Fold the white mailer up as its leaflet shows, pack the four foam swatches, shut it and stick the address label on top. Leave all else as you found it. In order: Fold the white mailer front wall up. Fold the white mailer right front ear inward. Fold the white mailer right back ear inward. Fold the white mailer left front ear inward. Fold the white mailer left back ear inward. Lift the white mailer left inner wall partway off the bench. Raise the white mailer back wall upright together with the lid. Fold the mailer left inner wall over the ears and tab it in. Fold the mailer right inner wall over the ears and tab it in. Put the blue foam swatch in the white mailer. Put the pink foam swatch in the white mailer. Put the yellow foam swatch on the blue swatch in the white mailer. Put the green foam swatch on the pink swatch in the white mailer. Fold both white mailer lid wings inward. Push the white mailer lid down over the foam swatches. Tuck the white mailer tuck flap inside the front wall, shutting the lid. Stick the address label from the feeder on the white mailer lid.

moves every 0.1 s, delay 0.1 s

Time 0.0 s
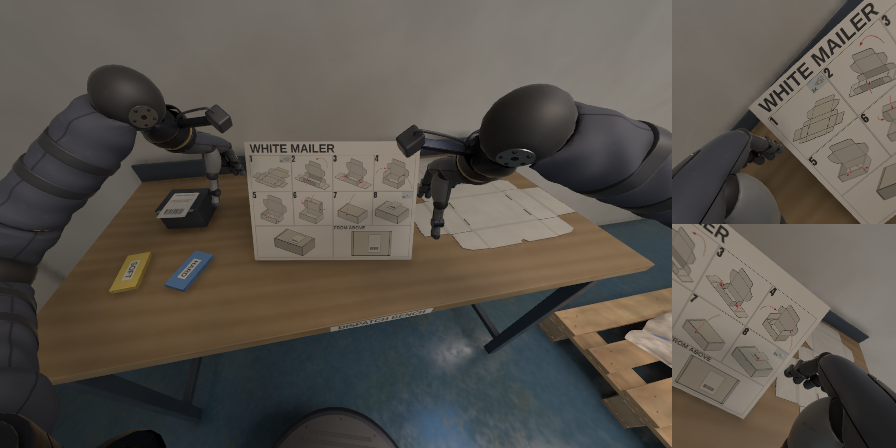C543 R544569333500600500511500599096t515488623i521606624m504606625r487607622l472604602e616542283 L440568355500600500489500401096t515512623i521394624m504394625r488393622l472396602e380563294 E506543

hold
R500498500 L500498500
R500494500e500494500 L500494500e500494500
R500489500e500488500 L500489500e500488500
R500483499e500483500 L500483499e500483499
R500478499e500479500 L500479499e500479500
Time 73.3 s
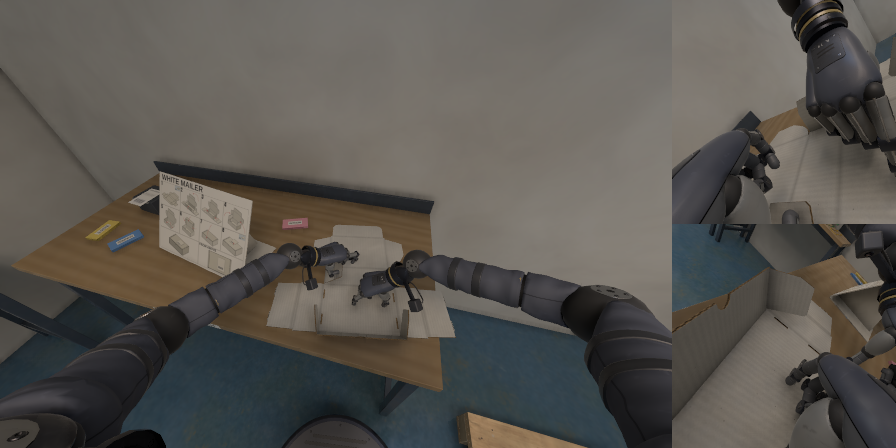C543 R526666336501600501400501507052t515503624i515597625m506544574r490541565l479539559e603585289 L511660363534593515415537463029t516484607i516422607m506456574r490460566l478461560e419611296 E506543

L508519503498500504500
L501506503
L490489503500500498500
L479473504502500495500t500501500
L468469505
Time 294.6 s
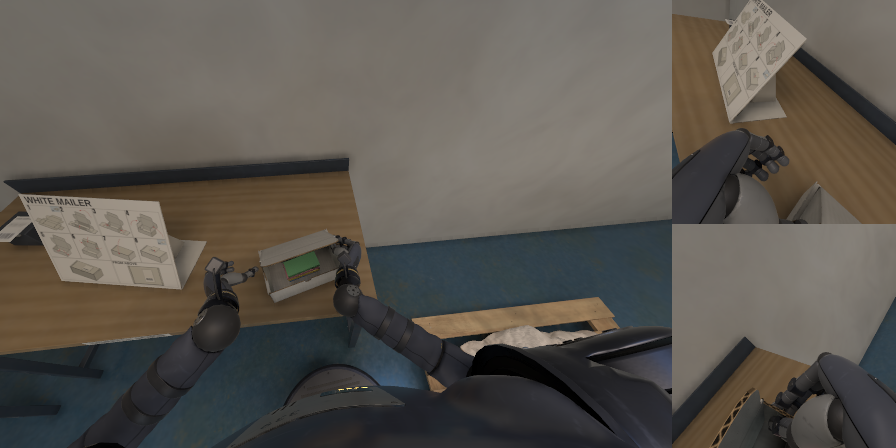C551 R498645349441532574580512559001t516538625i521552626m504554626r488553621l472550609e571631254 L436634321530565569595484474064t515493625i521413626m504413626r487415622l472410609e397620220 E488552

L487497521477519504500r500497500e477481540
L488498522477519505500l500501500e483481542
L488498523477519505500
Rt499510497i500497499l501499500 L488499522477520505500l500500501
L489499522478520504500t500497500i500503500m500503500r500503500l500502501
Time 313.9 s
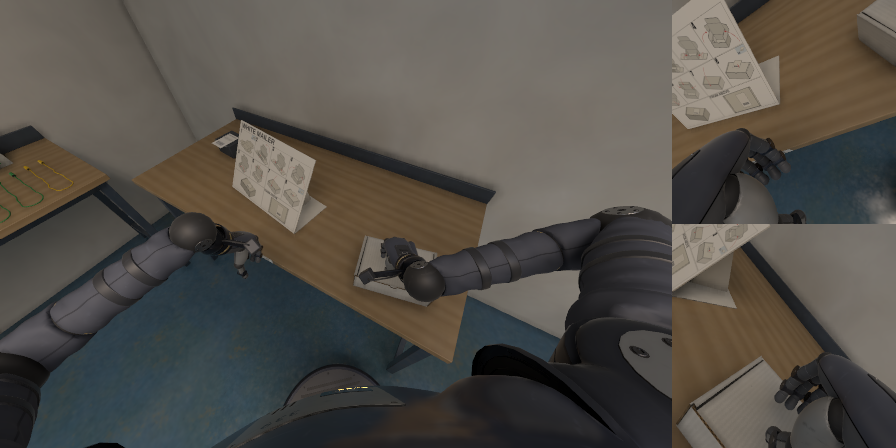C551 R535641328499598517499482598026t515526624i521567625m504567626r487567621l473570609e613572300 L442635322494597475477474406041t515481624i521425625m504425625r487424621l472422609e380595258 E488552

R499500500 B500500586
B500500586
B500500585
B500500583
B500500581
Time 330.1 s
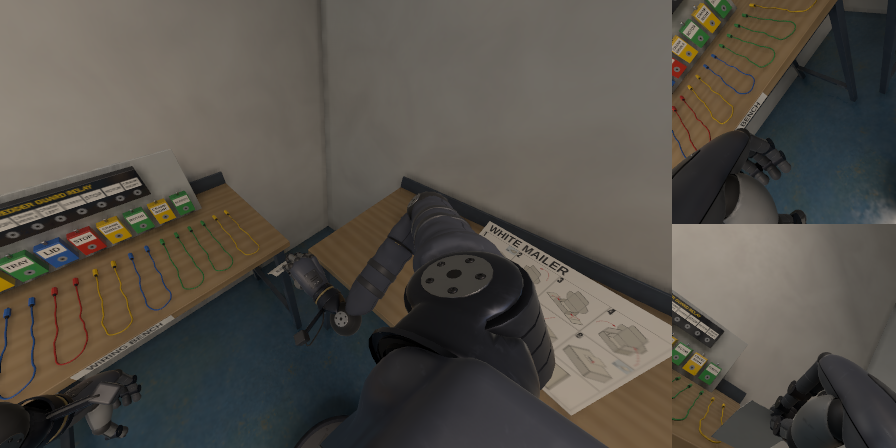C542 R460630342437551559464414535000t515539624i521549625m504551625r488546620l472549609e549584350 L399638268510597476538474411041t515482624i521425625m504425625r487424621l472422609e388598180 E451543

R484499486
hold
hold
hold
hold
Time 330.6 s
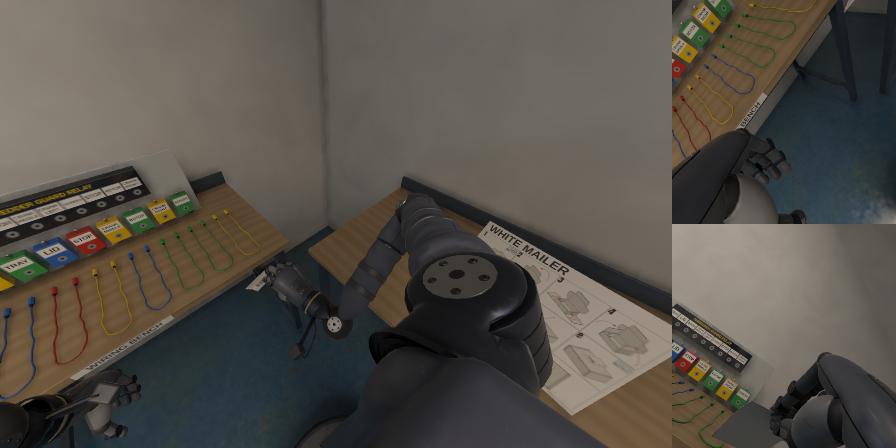C542 R454629336430550552460413530000t515539624i521549625m504551625r488546620l472549609e546584350 L399638268511597476538474411041t515482624i521425625m504425625r487424621l472422609e388598180 E451543

hold
R499500501t500513495i500495497m500498499r500501501
hold
hold
hold
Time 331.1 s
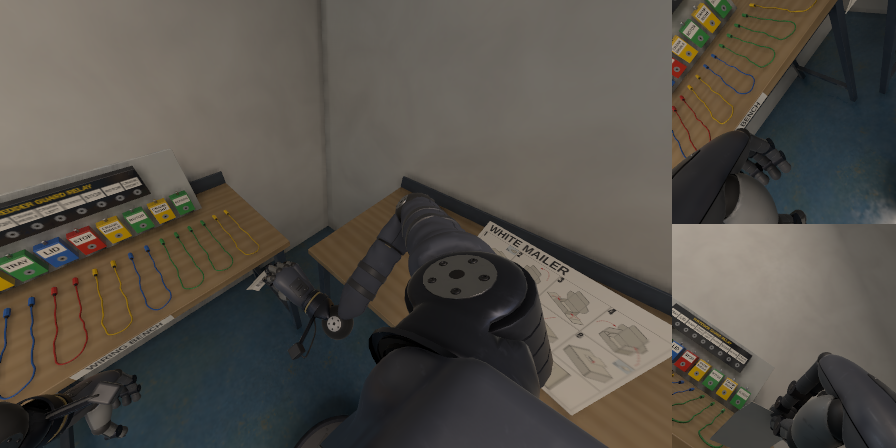C542 R453629336431550552460413530000t514539624i521548625m504551625r487547621l472549609e546584350 L399638268511597476538474411041t515482624i521425625m504425625r487424621l472422609e388598180 E451543

B498500500
B494500499
B487500499
B480500498
B472500497
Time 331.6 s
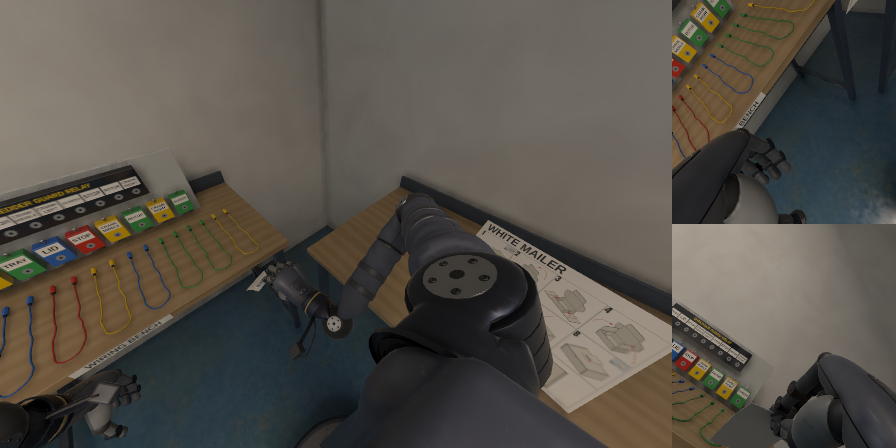C542 R454629336431550552460413530000t514539624i521548625m504551625r487547621l472549609e547584350 L399638268511597476538474411041t515482624i521425625m504425625r487424621l472422609e389598179 E451543

B466500496
B460500496
B454500496
B448500495
B444500494
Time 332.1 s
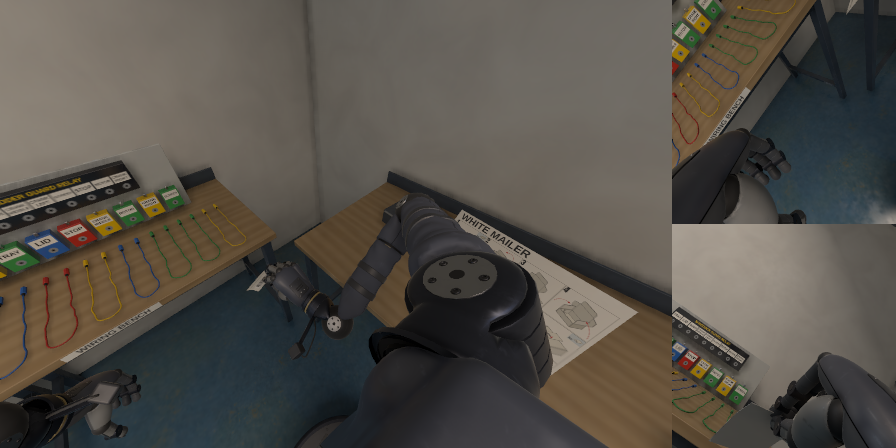C542 R454629336431550552460413530000t514539624i521548625m504551625r487547621l472549609e547584350 L399638268511597476538474411041t515482624i521425625m504425625r487424621l472422609e389598179 E451543

B440501494
B436501493
B432500494
B430500495
B428500494
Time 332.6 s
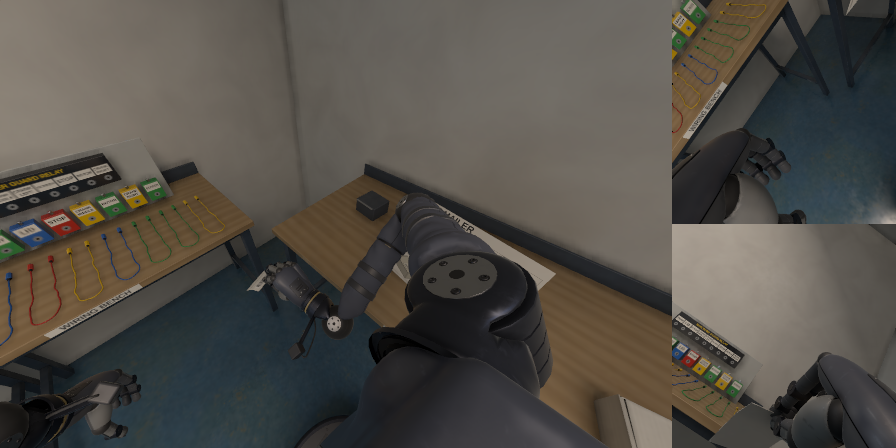C542 R454629336431550552460413530000t514539624i521548625m504551625r487547621l472549609e547584350 L399638268511597476538474411041t515482624i521425625m504425625r487424621l472422609e388598179 E451543

B427501492
B427501493
B427501494
B428500495
B430500494
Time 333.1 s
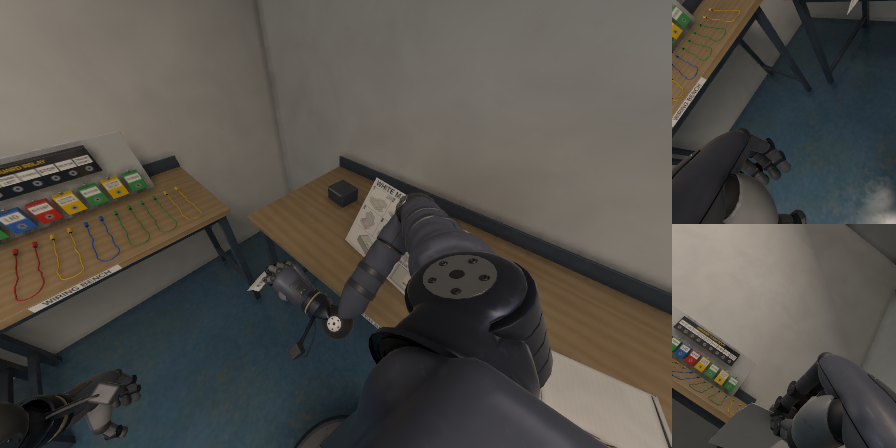C542 R453629336430550552460413530000t514539624i521548625m504551625r487547621l472549609e549584348 L399638268510597476538474411041t515482624i521425625m504425625r487424621l472422609e391598177 E451543

B432500493
B435501493
B439501494
B443500496
B448500497
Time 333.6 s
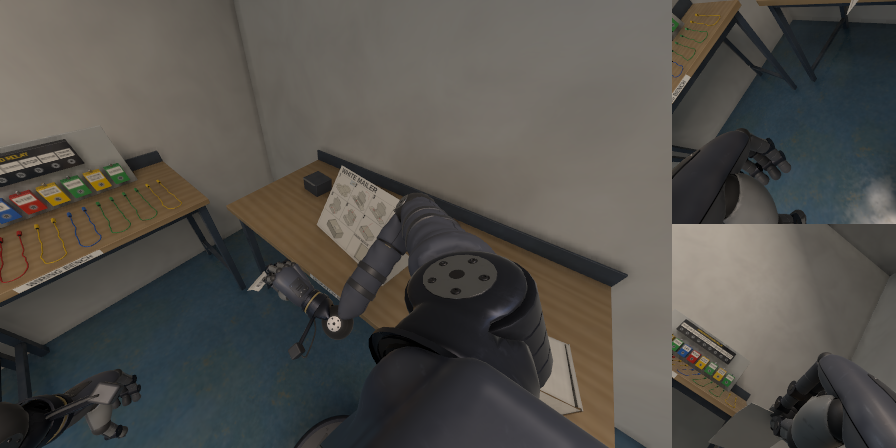C542 R453629336430550552460413530000t514539624i521548625m504551625r487547621l472549609e546584351 L399638268510597476538474411041t515482624i521425625m504425625r487424621l472422609e388598180 E451543

B453500496
B459500495
B465500496
B471500497
Rt502513495i499496498m501496499r500499500 B478500498
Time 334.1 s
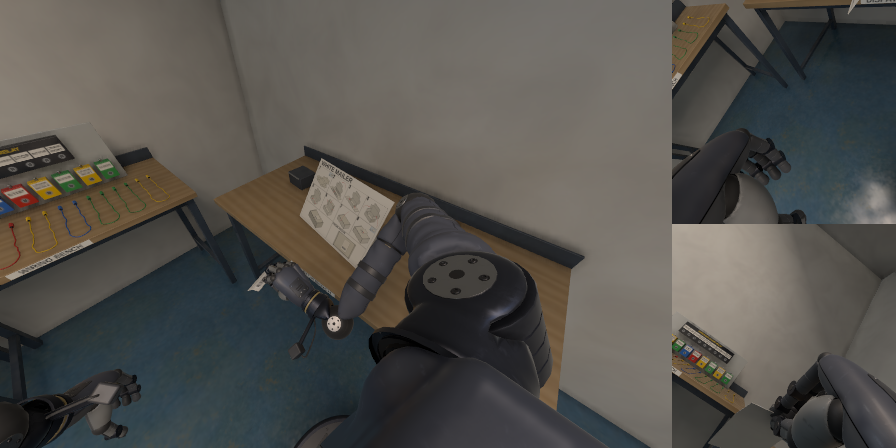C542 R453629336430550552460413530000t514539624i521548625m504551625r487547621l472549609e547584350 L399638269510597477538474411041t515482624i521425625m504425625r487424621l472422609e389598179 E451543

B485500498
B492500499
B497500498
B500500494
B501500486
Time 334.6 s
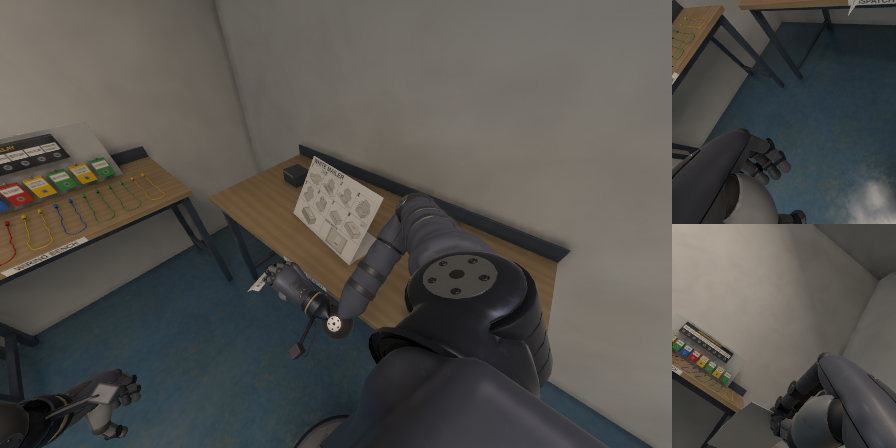C542 R453629336431550552460413530000t514539624i520548625m504551626r487546621l472549609e547584350 L399638268510597476538474411041t515482624i521425625m504425625r487424621l472422609e388598180 E451543

B501500477
B500500470
L501499501 B499500463
B500500457
R501500500 B500500450
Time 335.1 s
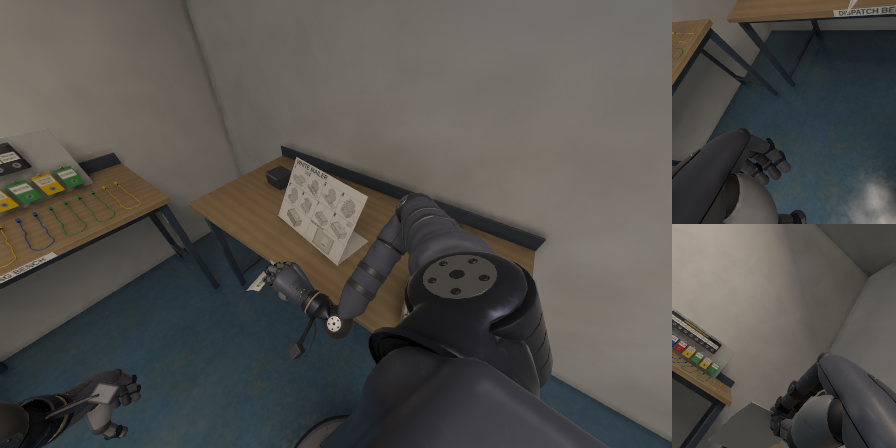C542 R453629336431550552460413530000t514539624i520548625m504551626r487546621l472549609e547584350 L399638268511597476538474411041t515482624i521425625m504425625r487424621l472422609e388598180 E451543

B500500444
R501500501 L501500501 B500500438
B500500434
B500500429
B500500425
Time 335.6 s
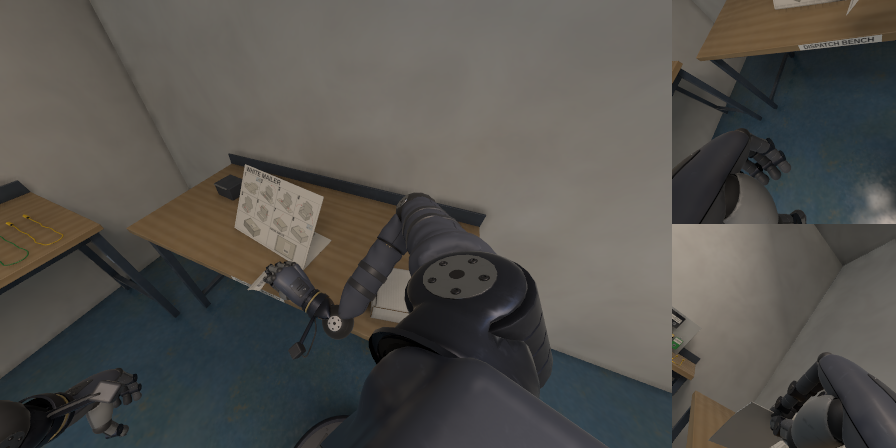C542 R454629336431550552460413530000t514539624i520548625m504551626r487546621l472549609e550584349 L399638269511597476538474411041t515482624i521425625m504425625r487424621l472422609e387598183 E451543

L500500500 B500500422
B500500420
B500500417
R501500500 B500500416
B500500415
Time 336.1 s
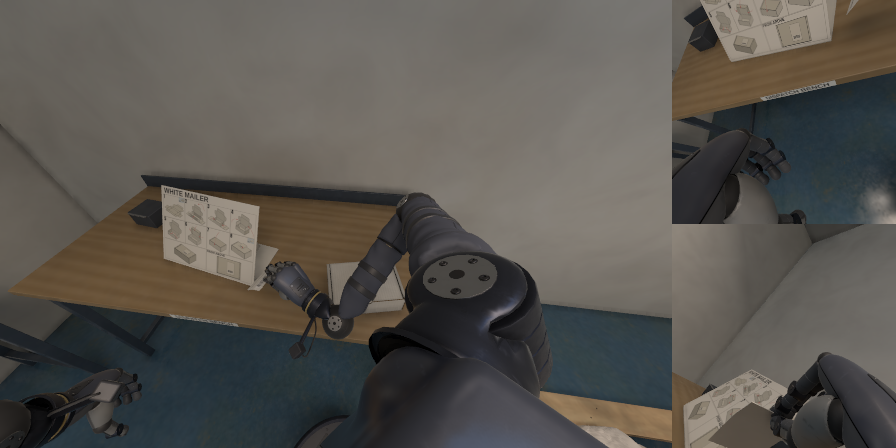C542 R454629336431550552460413530000t514539624i520548625m504551626r487546621l472549609e551584349 L399638269511597476538474411041t515482624i521425625m504425625r487424621l472422609e387598184 E451543

B500500415
B500500416
B500500418
B500500420
B500500422
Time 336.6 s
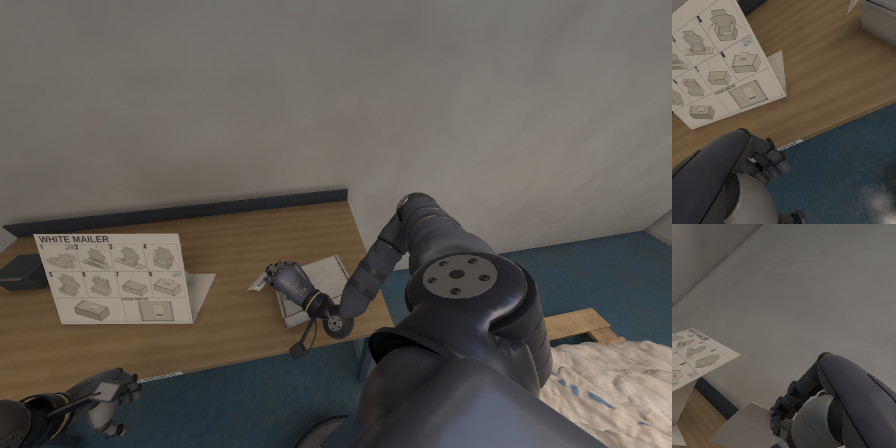C542 R454629336430550552460413530000t514539624i520548625m504551626r487546621l472549609e551584349 L399638269511597476538474411041t515482624i521425625m504425625r487424621l472422609e387598184 E451543

B500500426
B500500430
B500500435
B500500440
L500500499 B500500446
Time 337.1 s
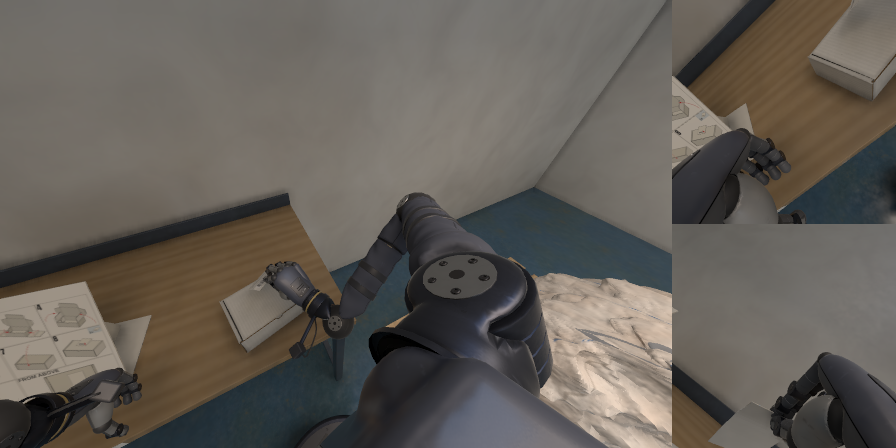C542 R454629336430550552460413530000t514539624i520548625m504551626r487546621l472549609e550584349 L399638269511597476538474411041t515482624i521425625m504425625r487424621l472422609e387598183 E451543

R499500499 B500500452
B500500459
B500500466
B500500473
L499500499 B500500480
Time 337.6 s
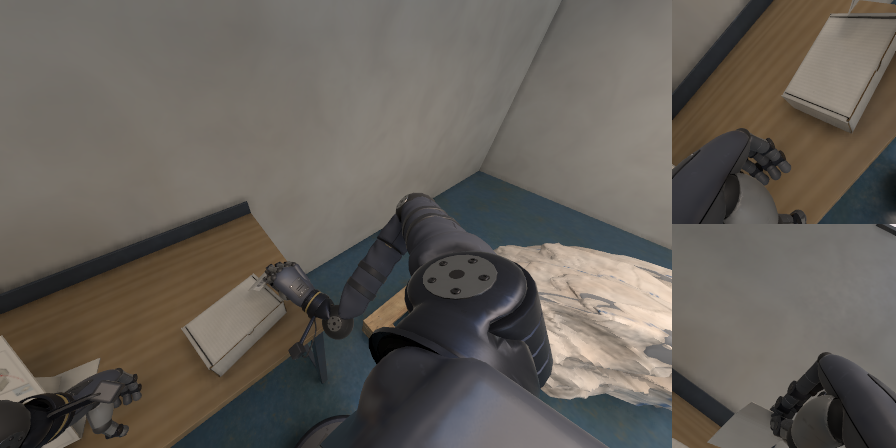C542 R454629336430550552460413530000t514539624i520548625m504551626r487546621l472549609e548584350 L399638269510597476538474411041t515482624i521425625m504425625r487424621l472422609e388598181 E451543

R499499499 B500500488
hold
Rt503513496i500497499m500496498r500499500 L500500499
hold
hold
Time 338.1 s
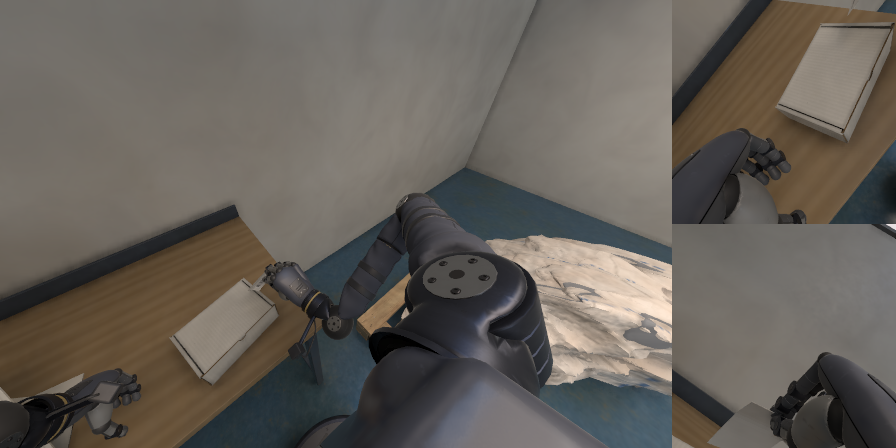C542 R453629336431550552460413530000t514539624i520549625m504551626r487546621l472549609e547584350 L399638268511597476538474411041t515482624i521425625m504425625r487424621l472422609e388598180 E451543

R500500500
hold
hold
E508501
E531502
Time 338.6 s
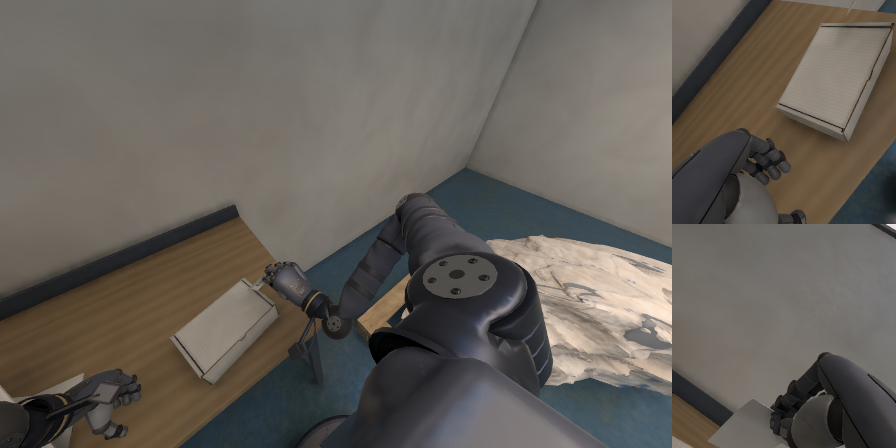C542 R454629336431550552460413530000t515539624i521550625m504551626r487545621l472549609e547584350 L399638269510597476537474411041t515482624i521425625m504425625r487424621l472422609e388598180 E452543

Rt502512496i500495498 E563504
E596506
E620507
E629507
E622507
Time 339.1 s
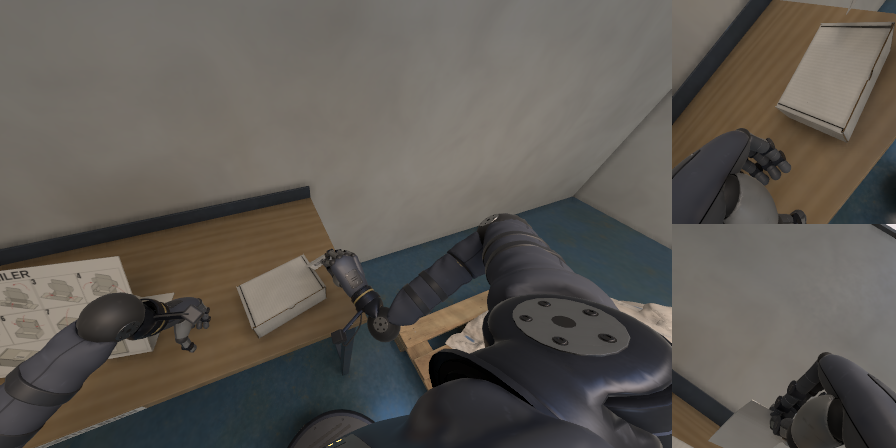C544 R509629345463550578479413545000t515539624i521549625m504551626r487545621l472549609e598583314 L429637311498597474492474404041t515482624i521425625m504425625r487424621l472422609e378597238 E479545

E599506
E564504
hold
hold
hold
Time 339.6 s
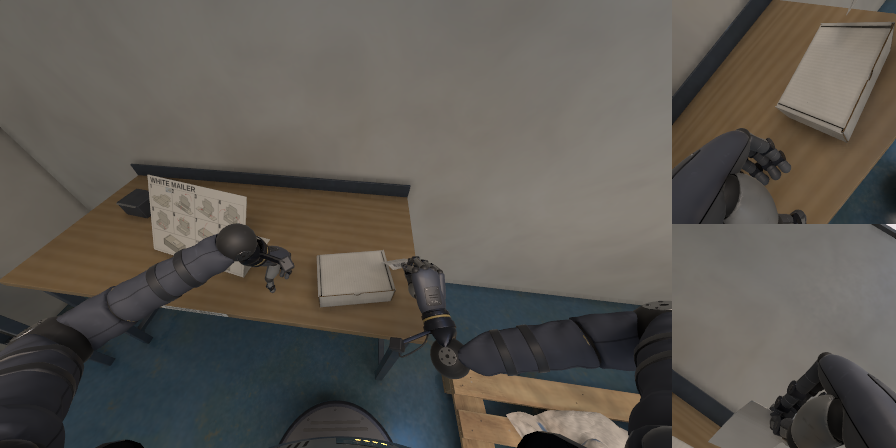C545 R548628334493550586496413550000t515539624i521549625m504551626r487545621l472549609e621583274 L461637330489597476459474413041t515482624i521425625m504425625r487424621l472422609e388597280 E500546

hold
hold
hold
R478505512 L512503509501509497500t500497500i500502500m500502500r500502500l500503500
R455510523500501500500 L524507517501519495500i500501500m500501500r500504500l500504500
R445512529e454527536 L529509522502522494500t500488498i500505499m500503499r500504500
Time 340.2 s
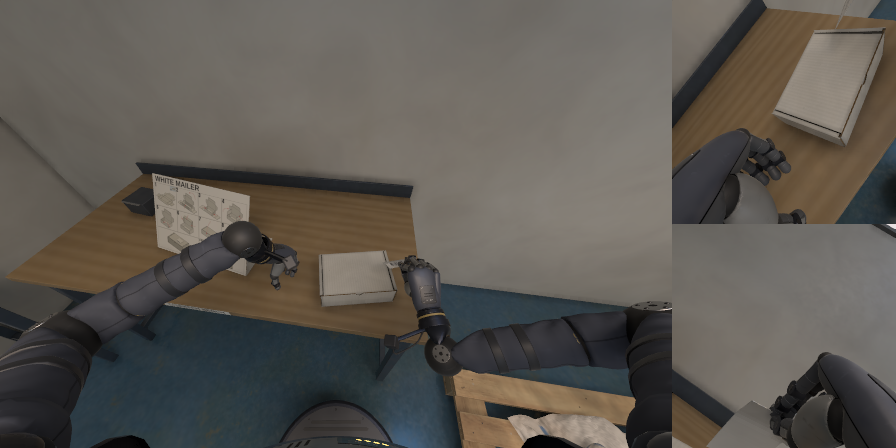C545 R539630340493549587497413549000t515539624i521549625m504551626r487545621l472549609e613589281 L467638334490597479446476419038t515480624i521426625m504426625r487426621l472425609e391598283 E500546

R448512528e454522532 L528509524502522493500t500498500i500501500m500501500
R461512520e463517521 L528509522502522493500t500491498i500505499m500503499
R476515510 L529508520502522494500t500504501i500501501m500502501
R490516504 L530507519502523494500t500497500i500501500m500501500
R498516501 L530507520502523493500t500505501i500499501m500500501
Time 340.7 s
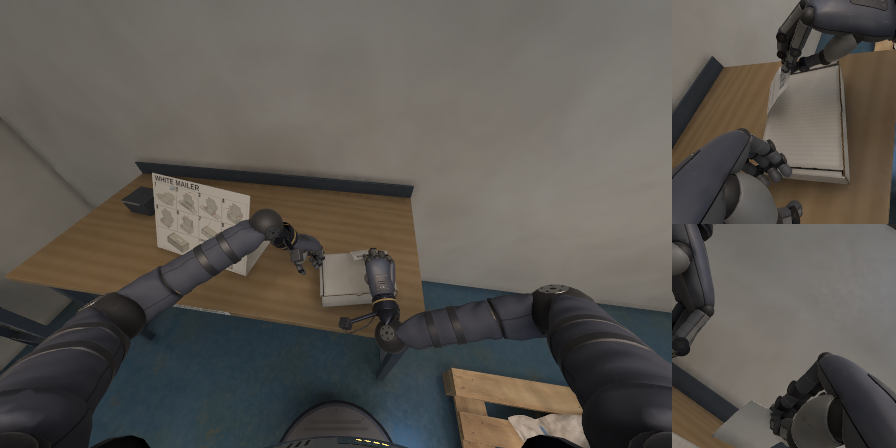C545 R522637349494550587497413550000t515539624i521549625m504551626r487545621l472549609e598597290 L481643345493598484418485445029t515474624i521430625m504429625r487428621l472426609e401599290 E500546

R501515497 L528509522502522493500
R501515494 L528509522503522494500
R500514491499501500500 L528508521503522494500
R501513490 L529508519502521494500
R501513491499500500500e497504498 L535506513501513496500
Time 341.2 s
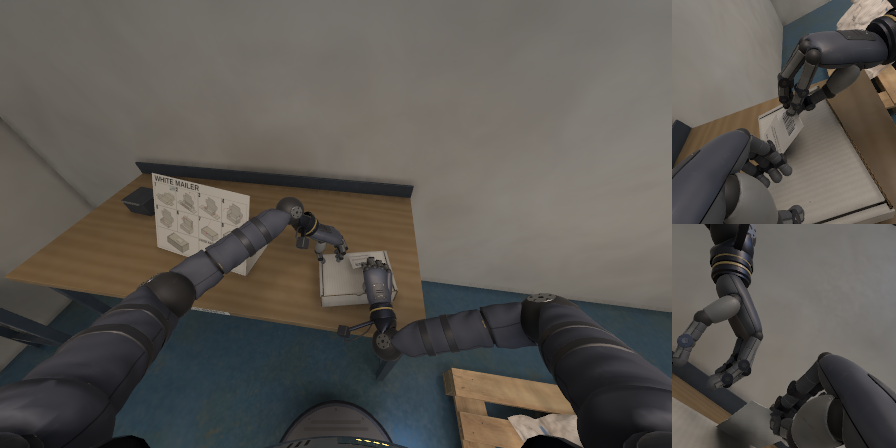C545 R522645346495550586497414550000t515539624i521549625m504551626r487545621l472549609e595601288 L497647356499599489402497482033t515477624i521429626m504429626r487428621l472426609e419599300 E500546

R501514491498500500500 L542505507
R501513492498500500500 L542507504
R501514492498500499500 L537511502501500500500
R500514494498500499500 L528514501
R500512496498500500500 L518516500
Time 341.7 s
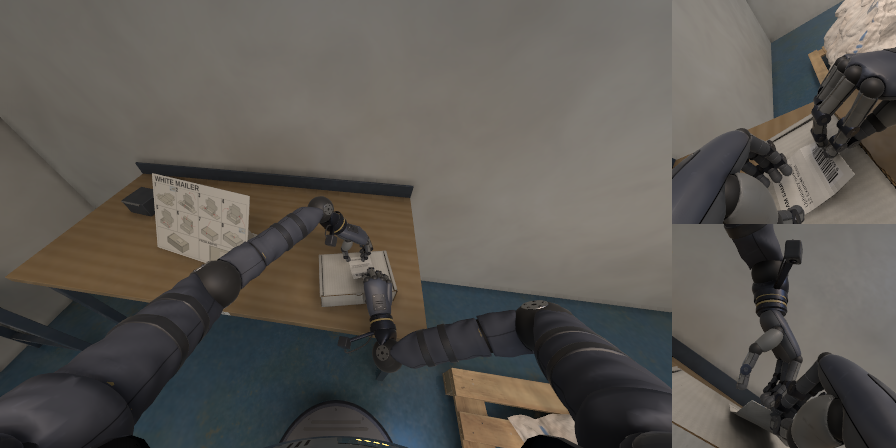C545 R522653342495553585496415553000t515539624i521549625m504551626r487545621l472549609e593604286 L518652359501599489400500490033t515477624i521429626m504429626r487428621l472426609e440597305 E500546

R500507498 L508515499
L502513499
L499511500
L500509500
L499507500
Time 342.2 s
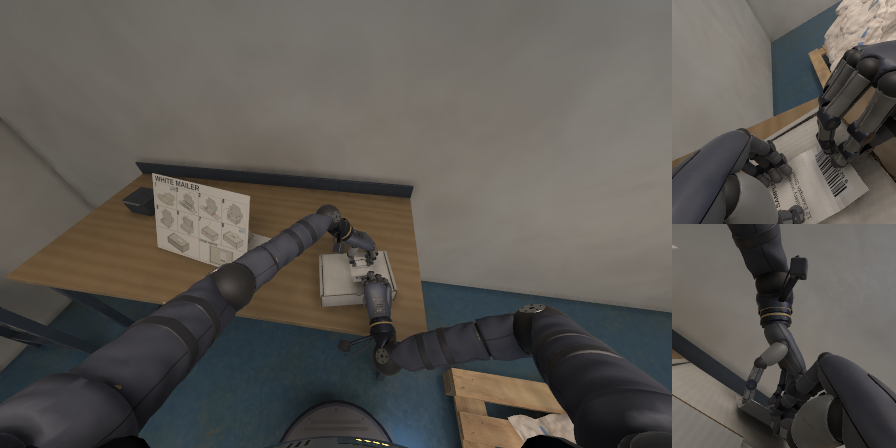C545 R523655341495554584497416554000t515539624i521549625m504550625r487546621l472549609e593606285 L521659359502599490400501490032t515477624i521429626m504430624r487428621l472426609e447599305 E500546

hold
L497506500
Lm499497502
Rt501510497i500499500m500498499
Rt500503499m500499500 Lm499496503
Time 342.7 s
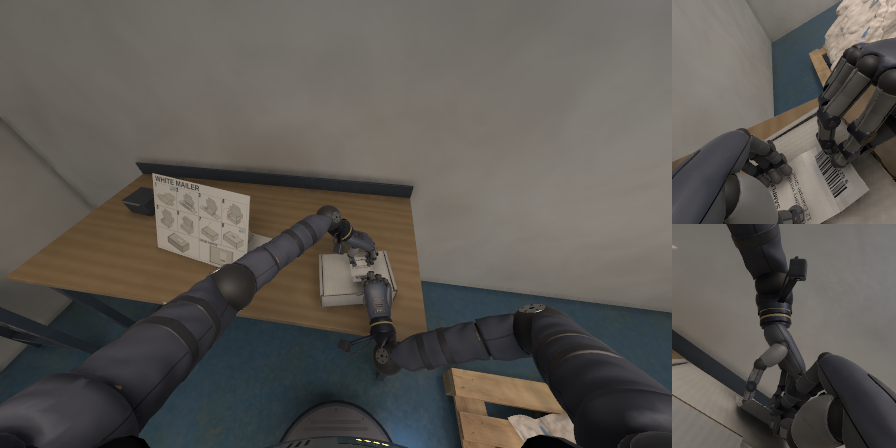C545 R522655341495554584497416554000t515539624i521549625m504550625r487546621l472549609e593606285 L521659359502600490400501490032t515477624i521429626m504431624r487428621l472426609e448599305 E500546

Rt500499500i500501500m500501500r500501500l500501500
Rt500497500i500501500m500502500r500503500l500503500 Lm499495503
Rt500497500i500503501m500504500r500504500l500504500
Rt500496500i500506501m500505500r500505500l500505500 Lm499494503
Rt501489500i500517501m500510500r499519502l500514500
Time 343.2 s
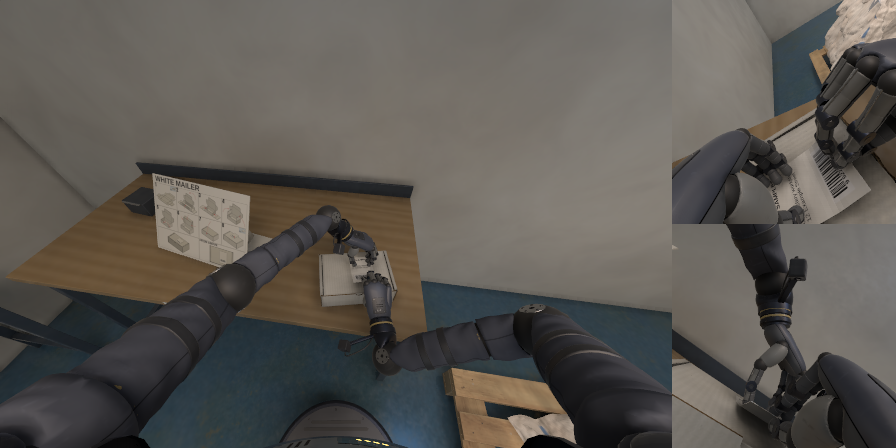C545 R522655341495554584497416554002t514535624i521550626m504553626r487549621l472553609e593606285 L522659359502600491400501490032t515477624i521429626m504431625r487428621l472426609e448599305 E500546

Rt501487500m500511500r500516501l500512500 Lm500493503
Rt501489499i500511500m500508500r500510500
Rt500493499i500504499r501503499l500505500 Lm499492503
R499500498
R500498495 Lm499491503
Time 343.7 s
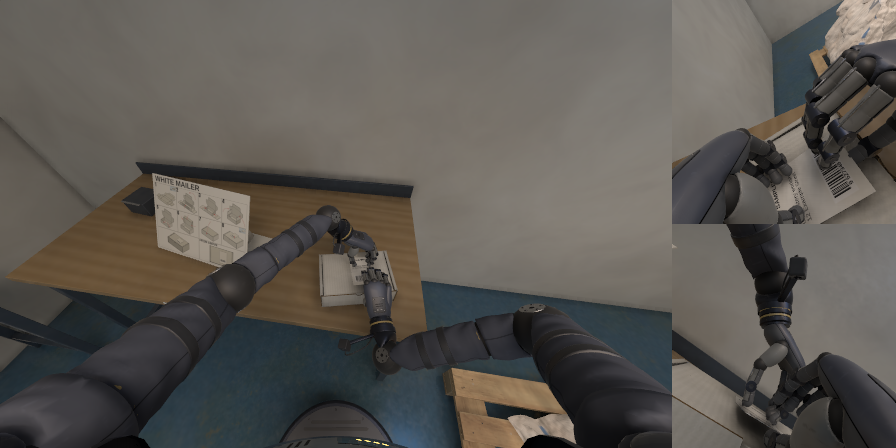C545 R523655341495554584497416554027t515522624i521565626m504565626r487565622l472566609e593606285 L522659359502600490400501490032t515477624i521429626m504431625r487428621l472426609e448599304 E500546

R500497492t500498500
R500497488t501499501 Lm499491503
R500498485t501500501e503500499 Lm499491503
R502499486t500504501
R502500487t500507500
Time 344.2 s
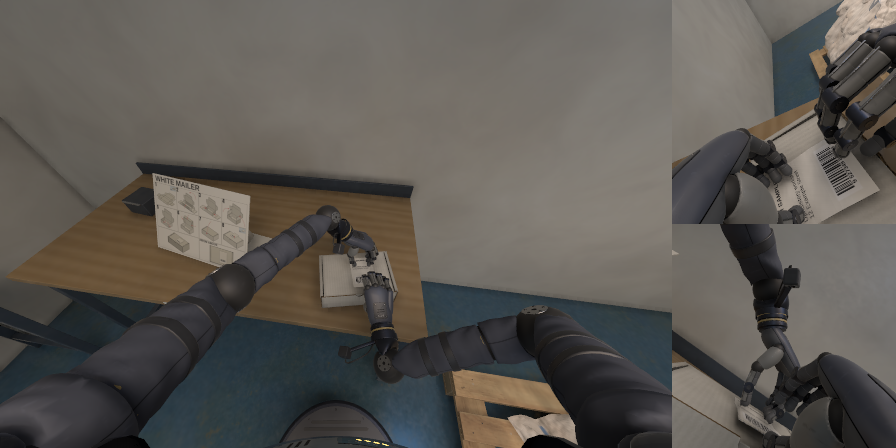C545 R523653336495554584497416554028t515522625i521565626m504565626r488565622l472568609e594606285 L521658360502600491400501490033t515477624i521429626m504429625r487428621l472426609e447599305 E500546

R502501484t500507500 Lm499492503
R505500483t500499500i500505500m500506500r500506500l500505500
R520497486499500500500t500492500i500510500m500511500r500510500l500510500e517493493 Lm499492504
R536495491t500497500i500503500m500503500r500503500l500503500e530482491 L498505501
R545493496496499501500t500492500i500508500m500508500r500508500l500508500e538473489 L499497501
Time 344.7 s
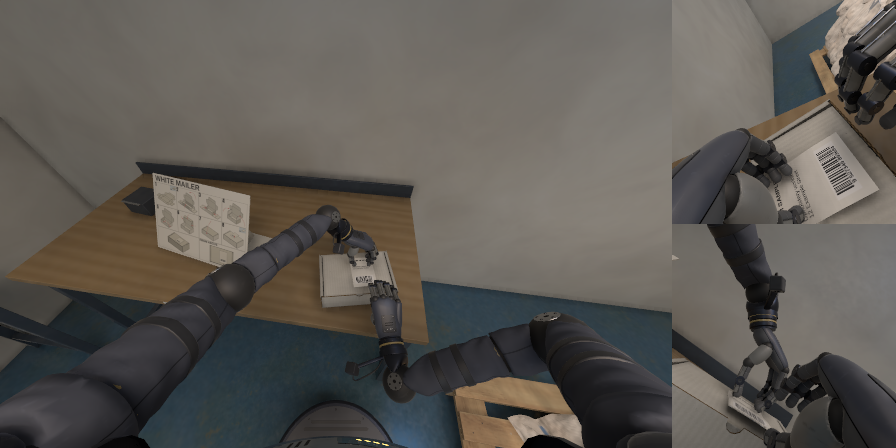C545 R531652327495555583496416555036t515522625i521572626m504573626r488573622l472575609e602603280 L522658359502600491400501490033t515477624i521429626m504428626r487428621l472426609e448599305 E500546

R547492498492499501500t500492500i500508500m500508500r500508500l500507500e542467486 L499490498
R547491500489498501500l500508500e542461483 L501491484
R545490500487498501500e541456479 L501496471m500505498
R545490499486498501500e538454474 L500504476m501507497
R545490500486498501500e536456464 L500510490
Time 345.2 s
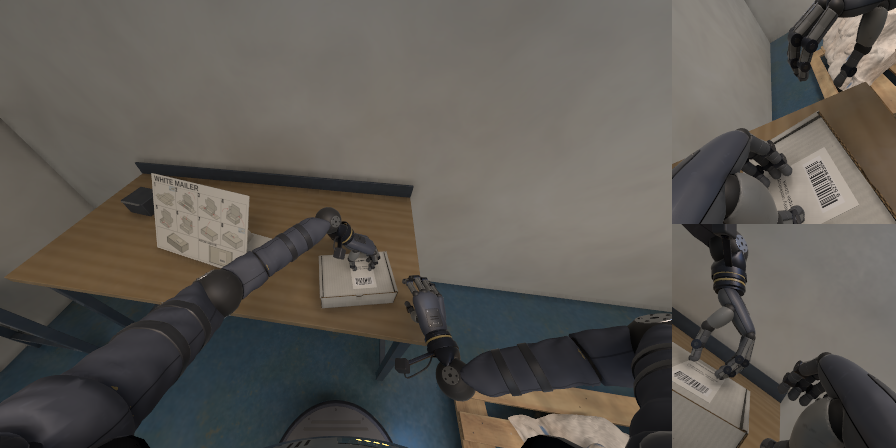C545 R556648326491571570496429571051t515514625i521580626m504580626r488581622l472583609e624582269 L521656351501599490400500490035t515477624i521429626m503426627r487428621l472426609e440602302 E500546

R546491502486498501500e533457456 L500512500m501503499
R544491502487498501500 L501509501
R527494500492498501500 L500498500
R508498500 L498489497m499498501
L499488484e485500499
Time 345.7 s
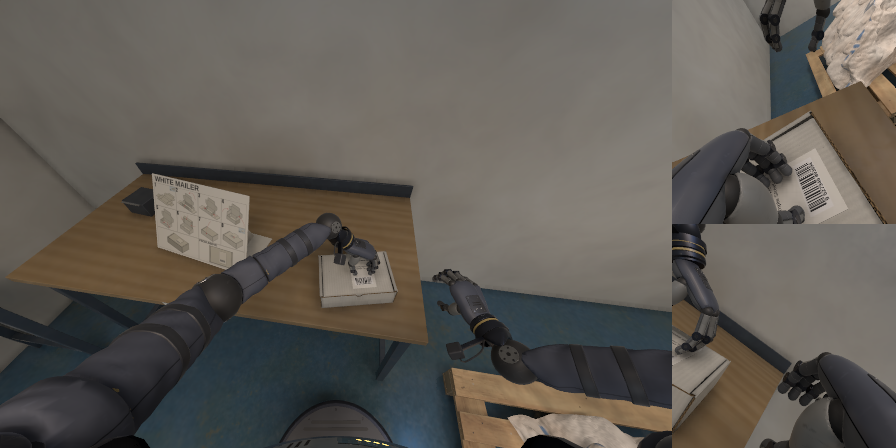C545 R572645325487582556495443582051t515514625i521580626m504580626r488581622l472583609e634567253 L521657350501599490400500490033t515477624i521429626m504429626r487428621l472426609e439603302 E500546

L501495471
L502505476
L501511490
L500513499
L500512501
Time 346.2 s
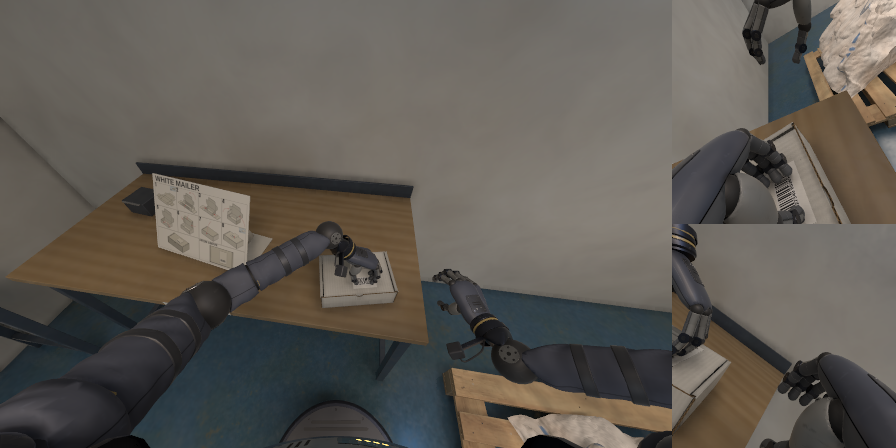C545 R572645325488582556495443582051t515514625i521580626m504580626r488581622l472583609e634567253 L522659342501599490400500490033t515477624i521429626m504430625r487428621l472426609e435606299 E500546

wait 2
L498506501
Lm500497502
hold
Lt499500500m500496502
hold
R500501502 Lm500495503
Lm499495503
